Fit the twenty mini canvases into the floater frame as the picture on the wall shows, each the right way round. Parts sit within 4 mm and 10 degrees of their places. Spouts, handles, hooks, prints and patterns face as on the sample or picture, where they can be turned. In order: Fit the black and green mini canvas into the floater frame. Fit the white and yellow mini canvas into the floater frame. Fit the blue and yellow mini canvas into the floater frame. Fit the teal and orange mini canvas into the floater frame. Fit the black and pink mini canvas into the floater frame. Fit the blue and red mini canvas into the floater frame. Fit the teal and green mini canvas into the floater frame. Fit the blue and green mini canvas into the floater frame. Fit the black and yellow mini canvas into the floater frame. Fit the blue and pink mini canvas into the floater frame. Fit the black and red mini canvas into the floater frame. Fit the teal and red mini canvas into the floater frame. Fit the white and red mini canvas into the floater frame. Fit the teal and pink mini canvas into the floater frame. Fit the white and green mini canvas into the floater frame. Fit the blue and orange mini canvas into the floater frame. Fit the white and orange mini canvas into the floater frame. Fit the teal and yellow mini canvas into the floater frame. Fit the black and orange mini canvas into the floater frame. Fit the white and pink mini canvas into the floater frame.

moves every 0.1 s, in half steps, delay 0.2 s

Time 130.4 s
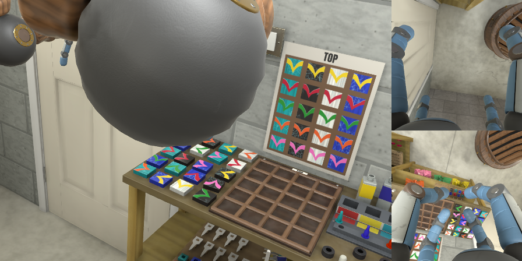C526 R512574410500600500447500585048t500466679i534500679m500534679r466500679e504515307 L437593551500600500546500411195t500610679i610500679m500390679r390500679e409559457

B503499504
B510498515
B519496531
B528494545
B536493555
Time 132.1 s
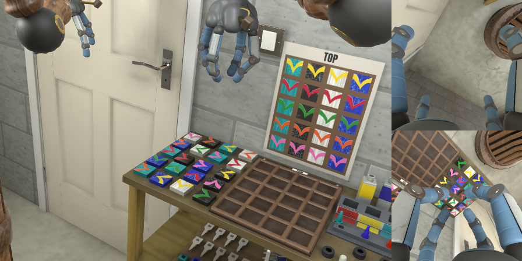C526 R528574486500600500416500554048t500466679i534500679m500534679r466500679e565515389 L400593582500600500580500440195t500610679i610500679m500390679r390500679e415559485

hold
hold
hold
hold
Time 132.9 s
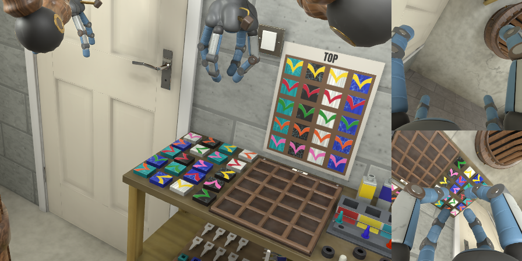C526 R529573486500600500416500554048t500466679i534500679m500534679r466500679e565515389 L400593582500600500580500440195t500610679i610500679m500390679r390500679e415559485

R497524500e502526504 L497524500e504524504
R499532499e502536504 L497532500e503534506
R499538499e500540503 L499538499e503538503
R497546500e499544501 L497548497e501540501
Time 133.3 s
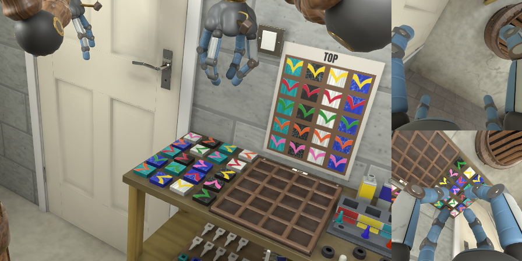C526 R529578487500600500416500554048t500466679i534500679m500534679r466500679e565520390 L400597582500600500580500440195t500610679i610500679m500390679r390500679e415564485

R496550499e497546503 L496552499e499542499
R497546497e500542503 L497546500e500540503
R499540499e500540503 L499540499e503540503
R497538500e500540506 L499538499e503538503
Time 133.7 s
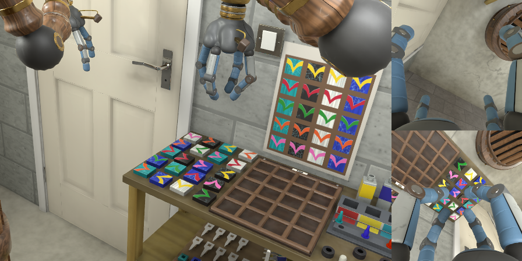C526 R528588486500600500416500554048t500466679i534500679m500534679r466500679e564529389 L400608582500600500580500440195t500610679i610500679m500390679r390500679e415573485

R497536500e500540506 L499538499e504538504
R497538500e502540504 L499538499e504538504
R499540499e500542503 L499540499e503540503
R497538497e500542503 L499540499e503540503
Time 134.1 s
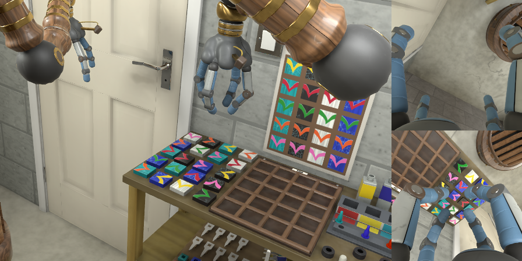C526 R529597487500600500416500554048t500466679i534500679m500534679r466500679e564538389 L400617582500600500580500440195t500610679i610500679m500390679r390500679e415582485

R496538499e500542503 L499540499e503540503
R497540500e499542504 L497542500e503540503
R499538499e502540504 L496540499e503538503
R499538499e502540504 L497538497e503538503
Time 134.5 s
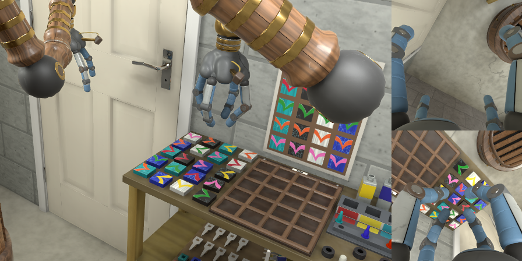C526 R528606487500600500416500554048t500466679i534500679m500534679r466500679e564548389 L400626582500600500580500440195t500610679i610500679m500390679r390500679e415591485

R497538500e500540503 L499538499e503538503
R497540500e500540503 L499540499e503538503
R499538499e502538504 L499538499e503538503
R497538497e502540504 L497538500e503538503
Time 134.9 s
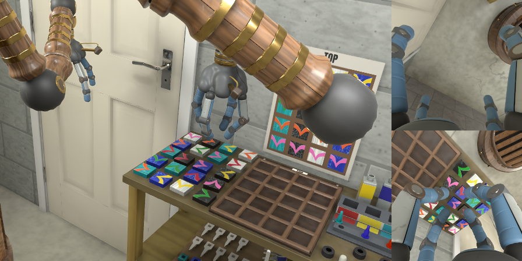C526 R529616487500600500416500554048t500466679i534500679m500534679r466500679e564556389 L400636582500600500580500440195t500610679i610500679m500390679r390500679e415600485

R496538499e500542503 L497540500e502538504
R497538500e499540504 L499540499e503538503
R499536499e502540504 L499538499e503538503
R499532499e502538504 L499534499e504538504
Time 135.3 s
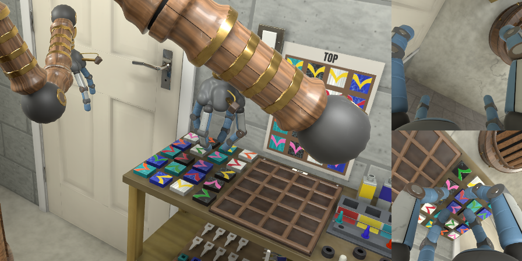C526 R528625487500600500416500554048t500466679i534500679m500534679r466500679e564565389 L400645582500600500580500440195t500610679i610500679m500390679r390500679e415609485

R497526500e503536506 L497526500e507536507
R497516500e503522506 L497516500e506522505
hold
hold
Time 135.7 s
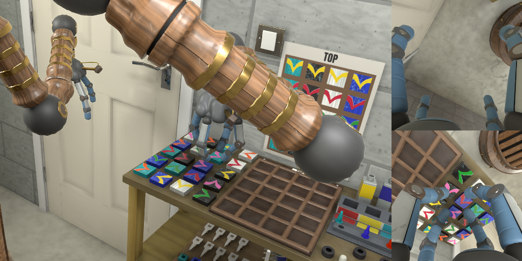C526 R528631487500600500416500554048t500466679i534500679m500534679r466500679e565572390 L400651582500600500580500440195t500610679i610500679m500390679r390500679e416616485

hold
hold
hold
R497512494
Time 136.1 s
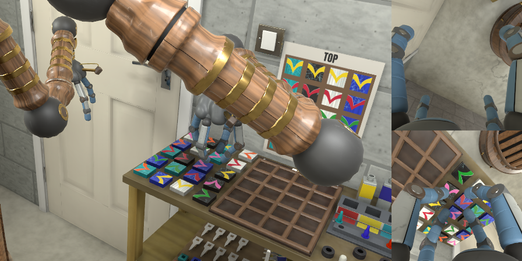C526 R528631487500600500416500554048t500466679i534500679m500534679r466500679e565572390 L400651582500600500580500440195t500610679i610500679m500390679r390500679e416616485

R494528489
R492556479
R491582469500498500500
R489584465
